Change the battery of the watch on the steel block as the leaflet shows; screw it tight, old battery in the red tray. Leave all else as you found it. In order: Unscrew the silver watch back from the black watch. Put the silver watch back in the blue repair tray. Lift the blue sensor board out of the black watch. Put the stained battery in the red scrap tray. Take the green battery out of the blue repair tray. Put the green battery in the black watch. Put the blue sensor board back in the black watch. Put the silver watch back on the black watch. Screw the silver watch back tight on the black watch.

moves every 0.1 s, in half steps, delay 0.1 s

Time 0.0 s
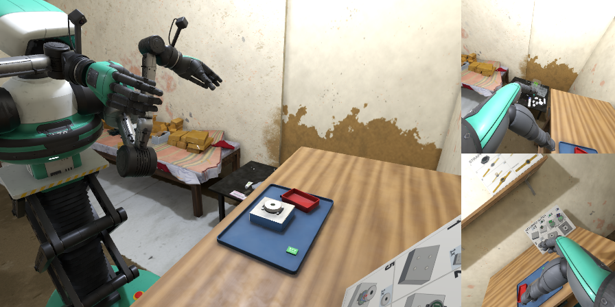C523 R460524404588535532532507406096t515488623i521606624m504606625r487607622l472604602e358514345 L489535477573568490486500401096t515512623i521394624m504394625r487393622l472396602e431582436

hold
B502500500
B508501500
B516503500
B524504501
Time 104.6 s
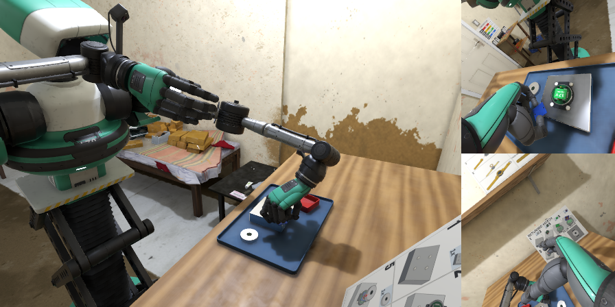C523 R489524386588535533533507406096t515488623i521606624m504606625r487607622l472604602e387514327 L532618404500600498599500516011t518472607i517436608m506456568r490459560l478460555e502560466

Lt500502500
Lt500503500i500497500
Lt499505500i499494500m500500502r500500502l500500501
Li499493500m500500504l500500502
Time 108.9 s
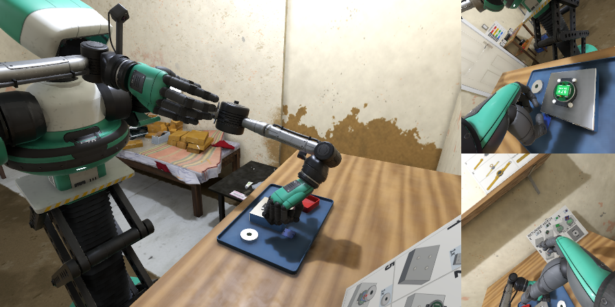C523 R489524386588535533533507406096t515488623i521606624m504606625r487607622l472604602e387514327 L532618402497599490598505519007t518469607i518438608m506456574r490460566l479461559e502560466

L500498502t499510501i498489499
Lt499509501
Lt499506500
hold
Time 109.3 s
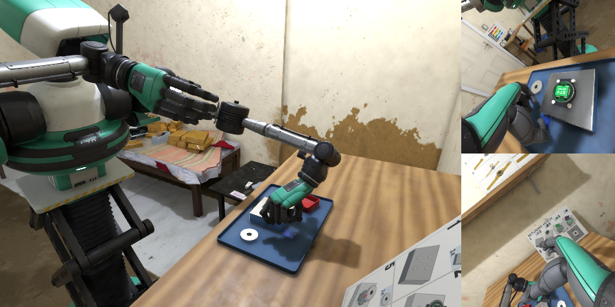C523 R489524386588535533533507406096t515488623i521606624m504606625r487607622l472604602e387514327 L532618402497599490598505519023t517479607i517427607m506456574r490460566l479461559e502560466

Lt500501499
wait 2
L500498500502496500500t500499500
L500498498504492500500t500497500i500502500m500500498r500499498l500500499
L504498496508482500500t500499500i500501500m500500499r500499500l500500501
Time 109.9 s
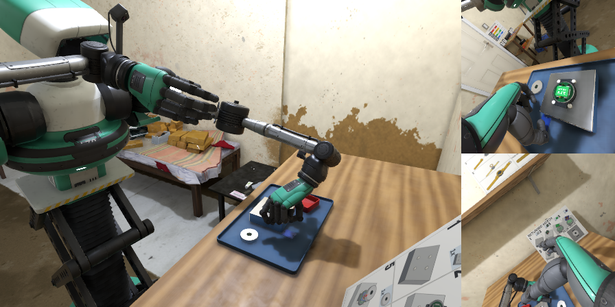C523 R489524386588535533533507406096t515488623i521606624m504606625r487607622l472604602e387514327 L532618402497600491598505521022t517479606i517427607m506456574r490460566l479461559e502560466

L508498494512470500500t500498500i500502500r500500499l500500499
L510498492516458502500t500501500i500500501m500500501r500500501l500500501
L512500492520452505500t500501500
L512502492520450507500
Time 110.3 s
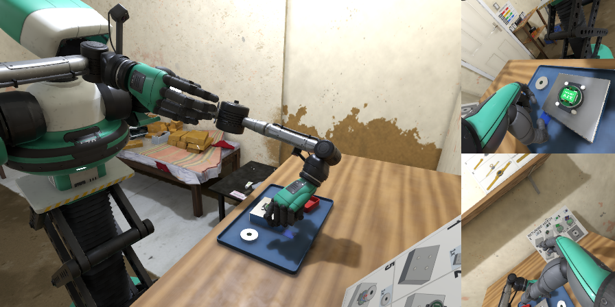C523 R489524386588535533533507406096t515488623i521606624m504606625r487607622l472604602e387514327 L534618401496600502588502547022t517479606i517428608m506456574r490460566l478461560e502560466

L512504490518452506500
L510510492514462506500t500499500i500500499
L508514494512472504500
L506518498506484502500
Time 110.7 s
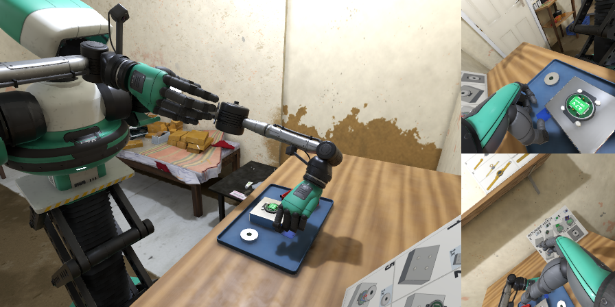C523 R489524386588535533533507406096t515488623i521606624m504606625r487607622l472604602e387514327 L536619400491599510573500568022t517479606i517428608m506456574r490460566l478461560e502560466

L502518500
L500514500500498500500
L500508500
L500504500
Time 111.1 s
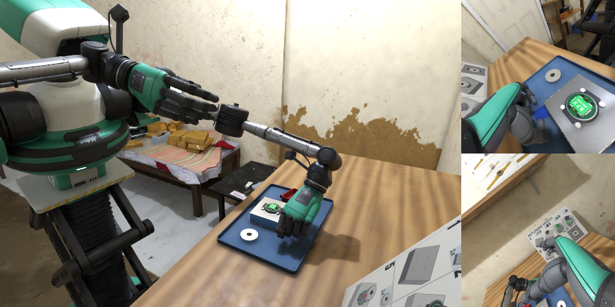C523 R489524386588535533533507406096t515488623i521606624m504606625r487607622l472604602e387514327 L537623400490599512570499572021t517478606i517428607m506456574r490460566l478461560e502562464

hold
hold
hold
L500502500500496500500
L502506500500488500500
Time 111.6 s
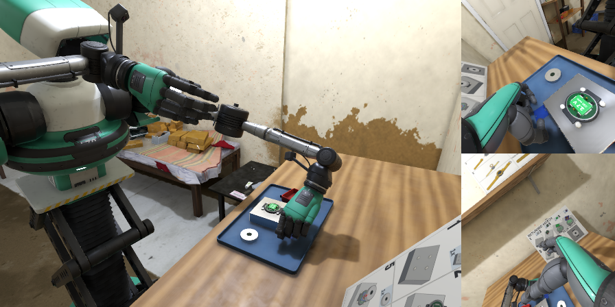C523 R489524386588535533533507406096t515488623i521606624m504606625r487607622l472604602e387514327 L537623400490599512569498572021t517478606i517428607m506456574r490460566l478461560e502562465

L502508502500486500500
L502510502
L502508500
L500506498
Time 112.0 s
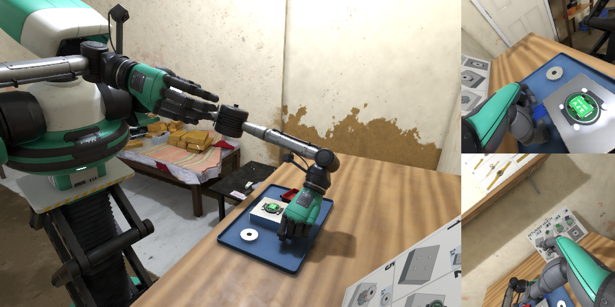C523 R489524386588535533533507406096t515488623i521606624m504606625r487607622l472604602e387514327 L537625400489599511565498576021t517478606i517428607m506456574r490460566l478461560e501563466

L500504500
L500504502
L500504502
L498504500
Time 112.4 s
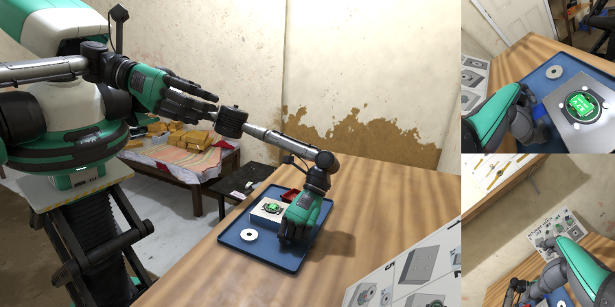C523 R489524386588535533533507406096t515488623i521606624m504606625r487607622l472604602e387514327 L537626400489599511565498576021t517478606i517428607m506456574r490460566l478461560e501563466

L500500500
hold
hold
Lt500501500
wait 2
Lt500500501i500501500
L498500500t500496500i500505500
Lt500495500
Li500504501
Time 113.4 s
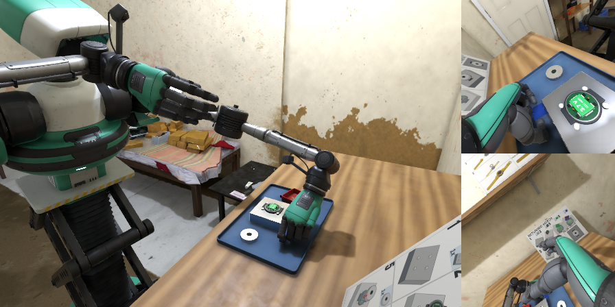C523 R489524386588535533533507406096t515488623i521606624m504606625r487607622l472604602e387514327 L537626400489599511565498576018t517477606i517431607m506456574r490460566l478461560e501563466

Li500504500
L500502500t500498500i500505500
Lt501498500i501505500
Lt500501500i500501500
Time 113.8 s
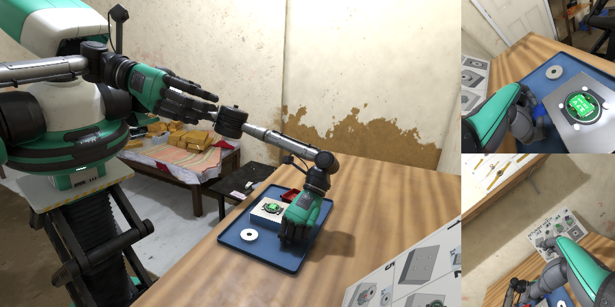C523 R488524386588535533533507406096t515488623i521606624m504606625r487607622l472604602e387514327 L537626400489599511565498576012t517473606i518436608m506456574r490460566l478461560e501563466

Lt500499499i500502499m500500499r500500499l501500499
Lt500498499m500500497r500500497l501500497
Lt500497499i500503499
Lm500500497r500500497l500500497
Lm500500497r500500497
Lm500500497l500500498
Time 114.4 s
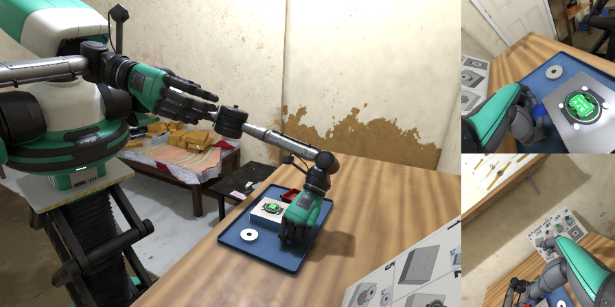C523 R489524386588535533533507406096t515488623i521606624m504606625r487607622l472604602e387514327 L537626400489599511565498576012t517473606i518435607m506456571r490460563l479461557e501563466

hold
Lm500500498r500499498l500499498
L500500500
L500496500r500499499
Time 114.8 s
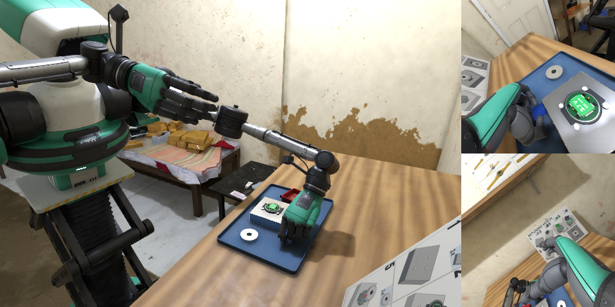C523 R489524386588535533533507406096t515488623i521606624m504606625r487607622l472604602e387514327 L537626400489599511565498576011t517472606i518436607m506456567r490459560l478460554e501563466

L502490498
L504486498
L504484498t500499500l501500501
L502486498m500500501r500500501
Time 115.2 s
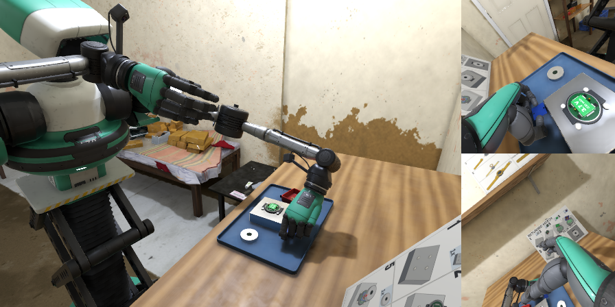C523 R489524386588535533533507406096t515488623i521606624m504606625r487607622l472604602e387514327 L538624400489599511565498576011t517472606i518435608m506456567r490459559l479460554e502562466

hold
hold
hold
L500496500
L500494500
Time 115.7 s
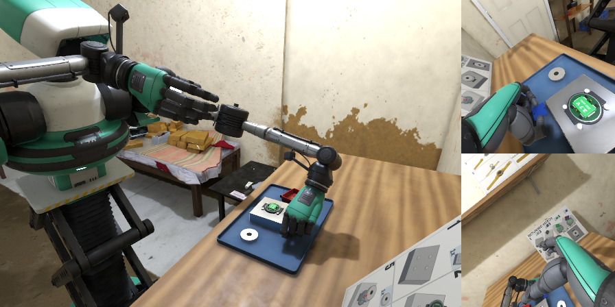C523 R489524386588535533533507406096t515488623i521606624m504606625r487607622l472604602e387514327 L538623400489599511565498576011t518472607i518436608m506456568r490459560l479460555e502562465

L500490500
L500486502
L500482502498496500500
L498482502498490498500
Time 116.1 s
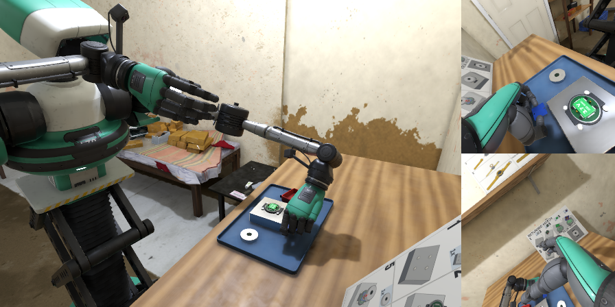C523 R489524386588535533533507406096t515488623i521606624m504606625r487607622l472604602e387514327 L538620400489599511564499577011t518472607i518436608m506456568r490459560l479460555e502561467

L496484502498478496500
L496486502496466494500
L494488504494454490500
L492490504494448488500
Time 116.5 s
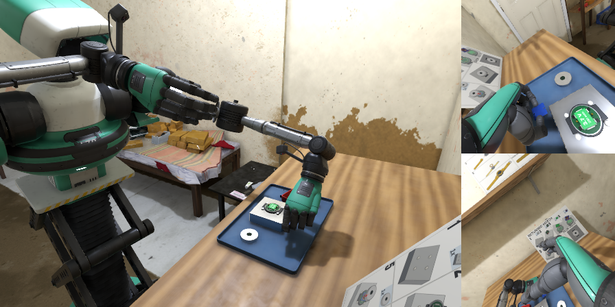C523 R489524386588535533533507406096t515488623i521606624m504606625r487607622l472604602e387514327 L537617400492599507546497589011t518472607i518436608m506456568r490459560l479460555e502561479

L492490504494446488500
L492490502494446488500e488478574
L492490502496446486500
L490490502498446486500
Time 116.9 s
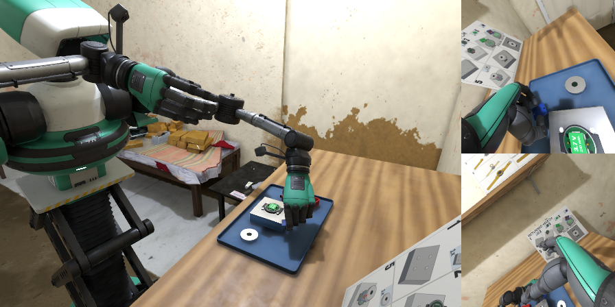C523 R489524386588535533533507406096t515488623i521606624m504606625r487607622l472604602e387514327 L536616400501600503509497600011t518472607i518436608m506456568r490459560l479460555e499558495

L490492502500446486500
L490494502502446488500
L492494500502446488500
L492500498504444486500t499499498i501502499
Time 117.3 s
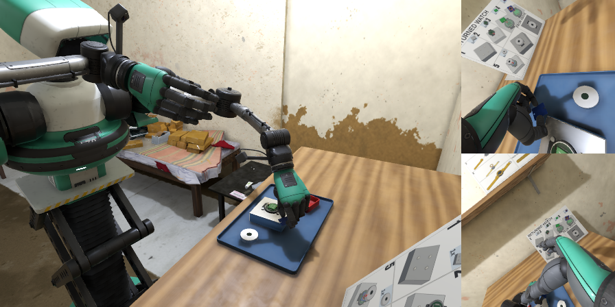C523 R489524386588535533533507406096t515488623i521606624m504606625r487607622l472604602e387514327 L535614401508600505475497597011t518472607i518436608m506456568r490459560l479460555e498555500

L492504498506444486500
L492506498506446488500
L494506498508446488500
L494506498510444488500
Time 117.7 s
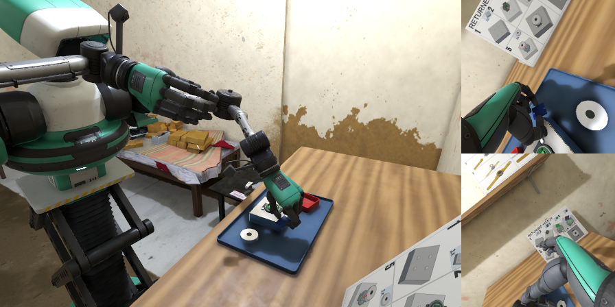C523 R489524386588535533533507406096t515488623i521606624m504606625r487607622l472604602e387514327 L533615400514598515437498577011t517472606i518435608m506456568r490459560l479460555e498558497

L494506498512444490500
L494508500512444490500e510522438
L494508500512444492500e510520432
L496508498514446492500e506520428
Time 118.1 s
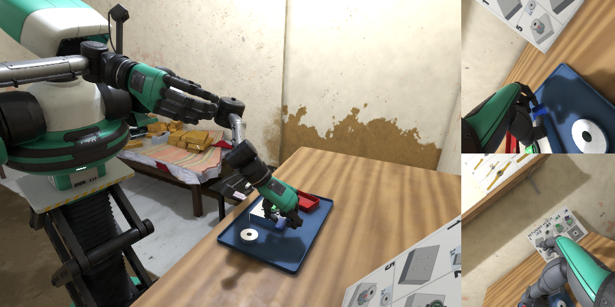C523 R489524386588535533532507406096t515488623i521606624m504606625r487607622l472604602e387514327 L533616401514596526414499551012t517472606i518435608m506456568r490459560l479460555e500562488

L496510498514452496500
L496508498512460496500
L496510500508474498500
L498508500506486500500
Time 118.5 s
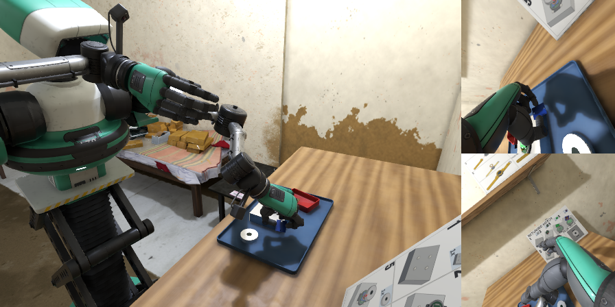C523 R489524386588535533532507406096t515488623i521606624m504606625r487607622l472604602e387514327 L531618401507593537402499521012t517472606i518435608m506456568r490459560l479460555e500566474

L500504502504494500500
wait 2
L500500500500500500500
hold
L500502502i500503499
L500504504m500500501
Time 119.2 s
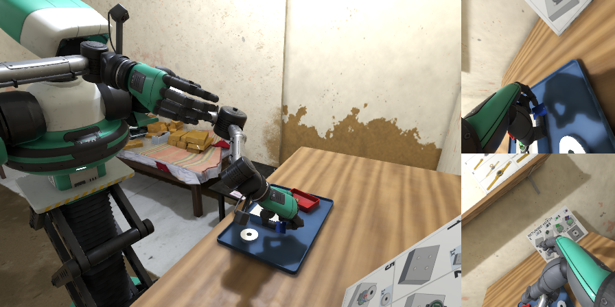C523 R489524386588535533533507406096t515488623i521606624m504606625r487607622l472604602e387514327 L532618401506592538402499518012t517472606i518435608m506456568r490459560l479460555e500566473

L500504504r500500501l500500501
L500504504t501500500
hold
L500502502i500502499
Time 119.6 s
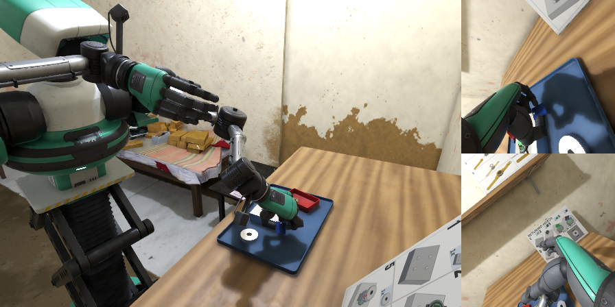C523 R489524386588535533533507406096t515488623i521606624m504606625r487607622l472604602e387514327 L532619402506592538402499518012t517472606i518435608m506456569r490459561l479460555e500567473

L500504504
hold
L500504504
hold
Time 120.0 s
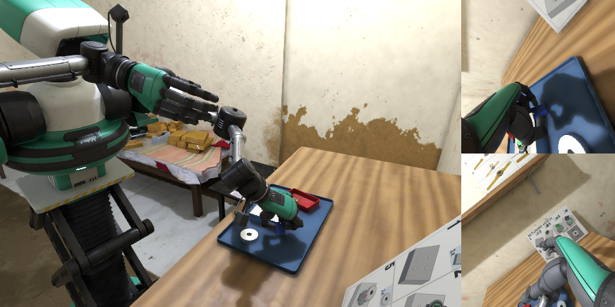C523 R489524386588535533533507406096t515488623i521606624m504606625r487607622l472604602e387514327 L532620402506592538402499518012t518473606i518435608m506456569r490459561l479460556e500567474

L500502502
hold
L502502504t499499499m500500501
hold
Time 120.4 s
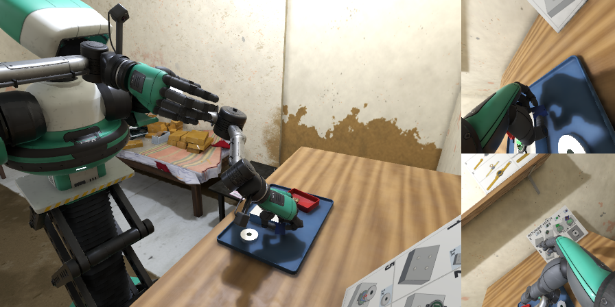C523 R489524386588535533533507406096t515488623i521606624m504606625r487607622l472604602e387514327 L532620402506592538402499518012t518473606i518435608m506456569r490459561l479460556e500567474

L500500504
L500500504
hold
L500500502
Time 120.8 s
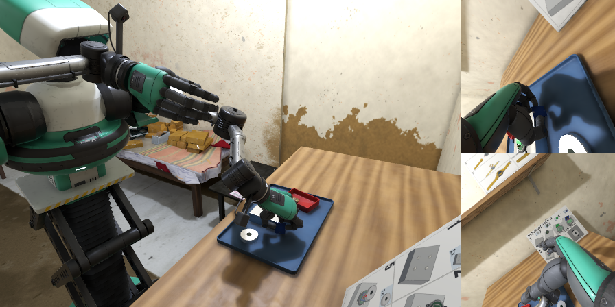C523 R489524386588535533533507406096t515488623i521606624m504606625r487607622l472604602e387514327 L532621403506592538402499518012t517473606i518435608m506456570r490459561l479460556e500567474

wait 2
L500500500
L500500498
L498500496
L498498492
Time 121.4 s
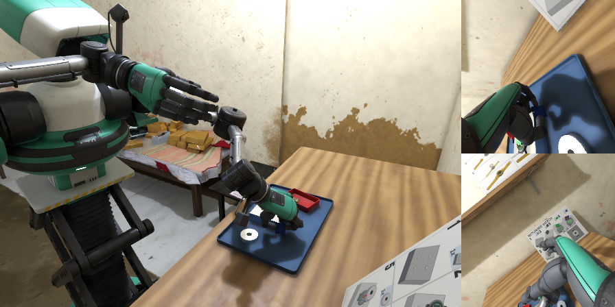C523 R489524386588535533533507406096t515488623i521606624m504606625r487607622l472604602e387514327 L532621403506592538402499518012t517473606i518435608m506456570r490459561l479460556e500567474

L500498490504502498500
L500498488510506496500
L500498484518510497500
L502498482524512495500
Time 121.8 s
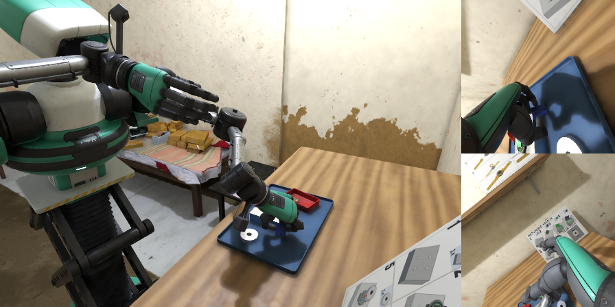C523 R489524386588535533533507406096t515488623i521606624m504606625r487607622l472604602e387514327 L532620400509589544402499522012t517473606i518435608m506456570r490459561l479460556e500567470

L504500484526514493500
L504500484526514491500
L504500486526514491500
L504500488526514491500
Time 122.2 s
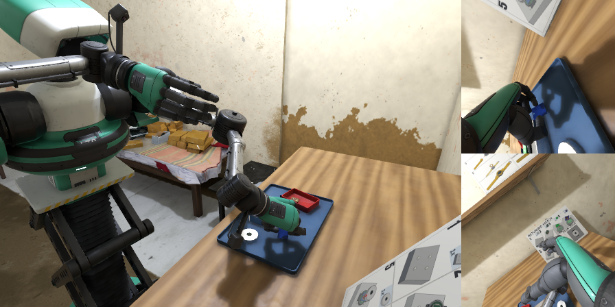C523 R489524386588535533532507406096t515488623i521606624m504606625r487607622l472604602e387514327 L533620398518579559405499531012t517473606i518436608m506456570r490459561l479460556e499567461

L504500490526514491500
L502500490526512491500
L502500492520508491500
L502500494512506492500e499494480
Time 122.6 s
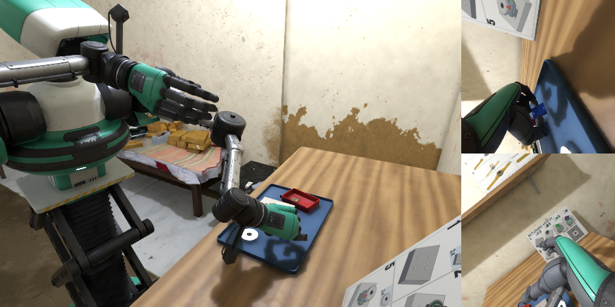C523 R489524386588535533532507406096t515488623i521606624m504606625r487607622l472604602e387514327 L535620396528566570408499538011t517472606i518436607m506456570r490459561l479460556e498567455

Lt499500500i500502499r500500501
L500500500502502500500
hold
Lt500499500
